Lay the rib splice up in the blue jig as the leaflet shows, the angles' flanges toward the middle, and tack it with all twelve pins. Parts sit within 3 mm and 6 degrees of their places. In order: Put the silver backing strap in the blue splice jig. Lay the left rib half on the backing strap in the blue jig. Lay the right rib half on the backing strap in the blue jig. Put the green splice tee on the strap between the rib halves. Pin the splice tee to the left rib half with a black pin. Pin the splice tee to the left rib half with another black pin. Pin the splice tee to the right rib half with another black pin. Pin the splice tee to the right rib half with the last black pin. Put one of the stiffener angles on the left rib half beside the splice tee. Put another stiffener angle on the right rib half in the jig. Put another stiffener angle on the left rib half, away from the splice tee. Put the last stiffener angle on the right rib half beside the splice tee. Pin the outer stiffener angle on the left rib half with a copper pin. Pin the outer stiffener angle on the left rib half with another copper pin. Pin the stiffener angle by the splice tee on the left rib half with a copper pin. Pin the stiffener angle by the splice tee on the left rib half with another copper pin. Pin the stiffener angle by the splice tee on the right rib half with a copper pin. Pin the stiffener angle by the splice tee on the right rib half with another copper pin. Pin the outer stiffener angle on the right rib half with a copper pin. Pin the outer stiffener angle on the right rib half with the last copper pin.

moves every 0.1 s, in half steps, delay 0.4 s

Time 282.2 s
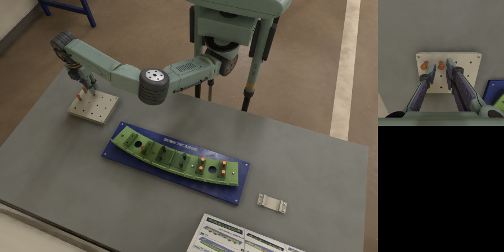C560 R385723426501600500594499466024e465669385

R500500500500500500484
hold
hold
hold
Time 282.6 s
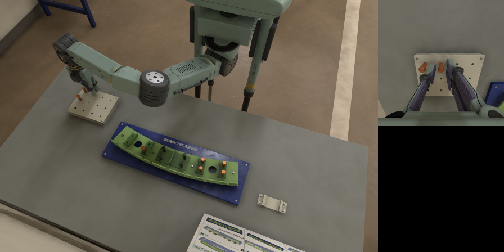C560 R386724426500600500594500466024e465670384

hold
hold
R500496500
R498478500500500500504
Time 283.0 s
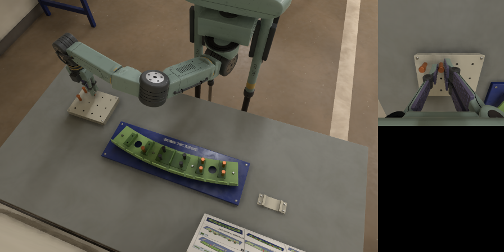C560 R386724426500600500594500466013e465670384

R502454498
R515432483
R533424467
R554448448500502500500
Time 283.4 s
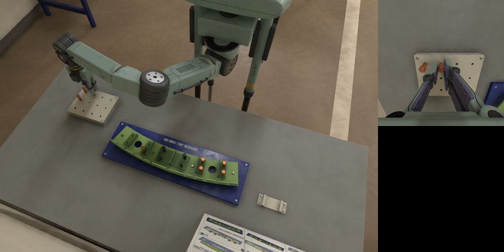C560 R385722426500600500594500466013e465669385

R570476434500504500500e576480449
R578494425500504498500
R581498421500504498500
R580502423502506498500
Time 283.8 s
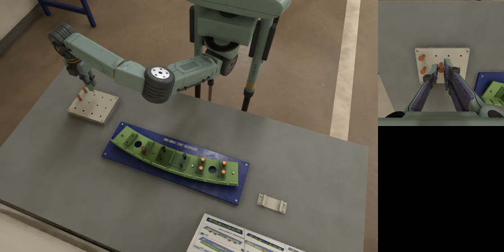C560 R392709420499600500594500466013e473663381

R580502423
R580502423500504498500
R580502423500506498500
R579500421500506498500
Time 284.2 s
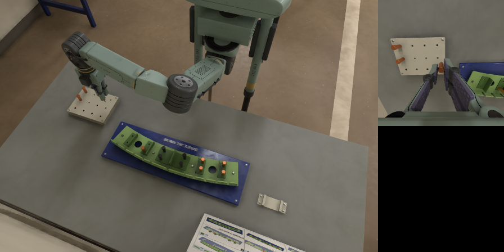C560 R409708404499600500593501462013e492662370

R578500423500504498500
R578502425500504498500
R578502425500504498500
R578504423500504498500
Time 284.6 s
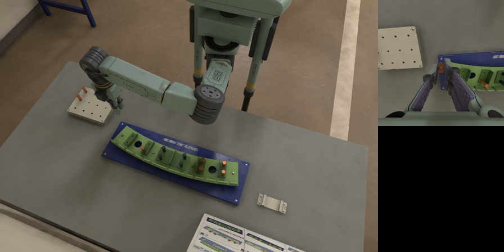C560 R427708388499600500591501459013e512665363

R576510427500504498500
R558522444e562518500
R537530463
R517524483
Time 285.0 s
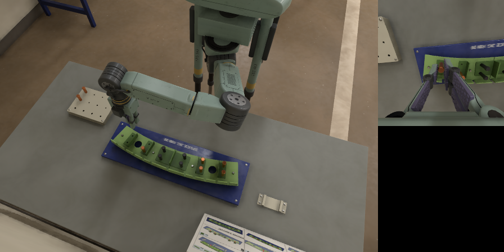C560 R444708372500600500590501456013e531669361

R506514494
R500506500
hold
hold
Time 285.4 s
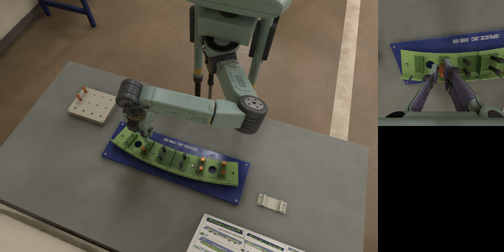C560 R453713364500600501590500455013e541673361

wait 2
R500504500
R500508500500502502500
R500510500
R500510500498500502500
